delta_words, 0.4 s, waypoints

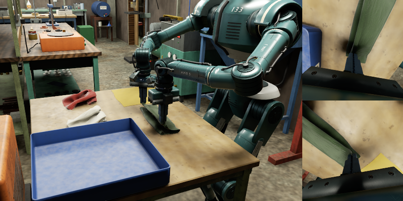R -28 461 1153, 1 100 0, -97 1 24, 2. L 53 460 967, 0 100 1, 91 0 41, 2. Base. Camera 518, 1 37 93, 100 -2 0

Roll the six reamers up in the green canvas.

R left 2 down 2 away 1 tipaway 1 open 2 L down 1 near 3 tipnear 1 open 1 B500500500
